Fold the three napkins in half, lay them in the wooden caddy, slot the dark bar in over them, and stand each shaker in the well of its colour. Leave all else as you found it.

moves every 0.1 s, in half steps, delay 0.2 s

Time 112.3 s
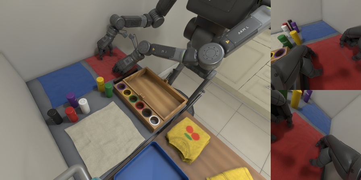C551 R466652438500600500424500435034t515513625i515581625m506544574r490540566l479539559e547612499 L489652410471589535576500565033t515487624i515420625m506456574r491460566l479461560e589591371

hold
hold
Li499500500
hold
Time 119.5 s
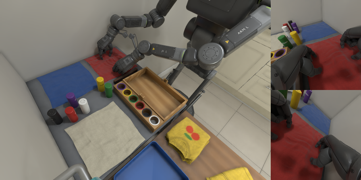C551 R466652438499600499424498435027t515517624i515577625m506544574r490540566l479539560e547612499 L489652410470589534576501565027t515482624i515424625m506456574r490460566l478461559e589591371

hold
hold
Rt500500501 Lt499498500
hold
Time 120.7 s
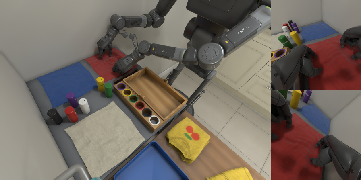C551 R466652438499600499424498435027t515518625i515577625m506544574r490540566l479539560e547612499 L489652410470589534576501565027t515483625i515424625m506456574r490460566l478461559e589591371

hold
R501502498 L501504498
Rt500502500i500497500 L501506498t500497499i500502500
R501504498t500506499i500495499 Lt500493499i500503500
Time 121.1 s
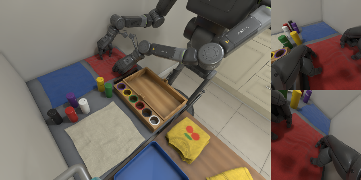C551 R466652438499600499424498435027t515518625i515577625m506544574r490540566l479539560e547612499 L489652410470589534576501565027t515482625i515424625m506456574r490460566l478461559e589591371

Rt500502500i500498500 Lt500489498i500508499m500500498r500499498l501500498
Rt501507499i501495500 Lt501484497i501512498m500500497r500500497
Rt501513498i501489499m500500497r500500497l500500498 Lt501481496i502515497m500500497r500500497l501499497
Rt502523495i502480495l501500497 Lt500483496i501513497m500500497r500500497
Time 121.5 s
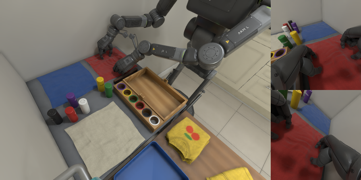C551 R466652438499600499424498435025t515518624i515574625m506544574r490540566l479539560e547612499 L489652411470589534576501565020t516478624i515429625m506456573r490460565l479461558e589591371

Rt503529492i503477492m500500497r500500497 Lt498511502i499492502m500500502r500500502l500500502
Rt500495501i499509502m500500502r500500502l500500502 Lt498516503m500501504r500500502
Rt498483504i497518505r500500502l500500502 Lt499517504r500500502
Rt498482504i497518504r500500502 Lt498512502i499494501m500500502r500500502l500500501
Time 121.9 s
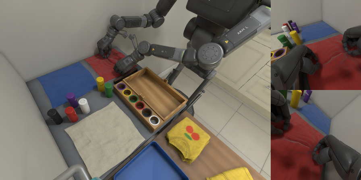C551 R466653438499600499424499435000t517539620i517554620m506544571r490540563l479539557e547612499 L488653410469589534576502565005t516466622i516436624m506457571r490460564l479461558e589591372

Rt499486502i499510501m500500501r500500501l500500501 Lt498511502i499496501
Rt499488502i499506501m500500501 Lt497510501i499499500
Rt499489501i500500501 Lt497510501
Rt499490501i500497500
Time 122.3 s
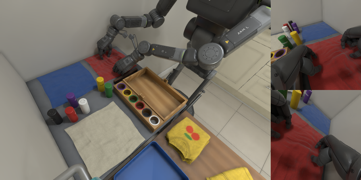C551 R466652437498600499424498435018t515525624i515573625m506544574r490540566l479539559e547612499 L488653410469589534576502565018t517475624i515428626m506457574r490460566l479461559e589591372

Rt500497501i501494499 Lt497503501i500503500
R505502503t500504500i501493499 Lt499495499i501508498m500500499r500500499
Rt501512498i501488497m500500498r500501498l501500498 Lt499485496i502516496m500500497r500500497l500500498
Rt501518495i502483495m500500497r500500497l501500497 Lt501479494i503520494m500500497l501500497
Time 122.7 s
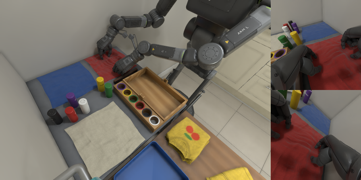C551 R466652437498600499424498435018t515523624i515570625m506544574r490540566l478539560e547612499 L488652410469589534576502565017t516476624i515429625m506457574r490460566l479461559e589591371

Rt500499501i499503501m500500501r500500501l501500500 Lt501484496i502513497m500500497r500500497
Rm500500502l500500502 Lt499512504i498488504m500500502r500500502l500500502
Rt499489503r500500502l500500502 Lt498516504m500500502r500500502l500500502
Rt499490502i499505501 Lt498516504i498487503m500500502
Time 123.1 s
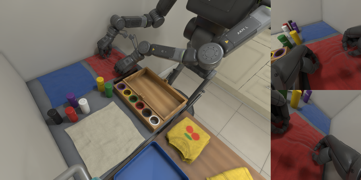C551 R466653438498600499424498435003t516534623i516562624m506543573r490540565l479539558e547612499 L489653410470589534576502565000t517459620i517447621m506457571r490460563l479461557e589591372

Rt500493501i500501500 Li499495501m500500502r500500501l500500501
Rt500493501i500499500
Ri500498500 Lt497507501
Lt497507501
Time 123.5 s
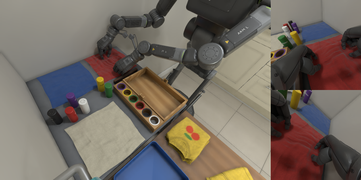C551 R466652437498600499424498435011t515529624i515568626m506544574r490540566l479539560e547612499 L488653410469589534576502565010t517471624i515433625m506457574r490460565l479461559e589591372

Lt497507501i499500500
Rt500493501 Lt496508501
hold
hold
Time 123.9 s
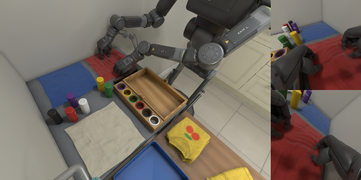C551 R466652437498600499424498435012t515528624i515567626m506544574r490540566l479539560e547612499 L488653410469589534576502565011t516471624i515433626m506457575r490460566l479461559e589591371

Li500501500
Rt499494502 Lt496508502
hold
Lt496509502
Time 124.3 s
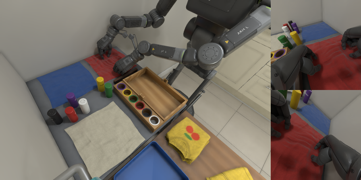C551 R466652437498600499424498435012t515527624i515567626m506544574r490540566l479539560e547612499 L488653410469589534576502565011t516472624i515433626m506457575r490460566l479461559e589591372

Lt496509501
Rt500493501
hold
Lt495509501
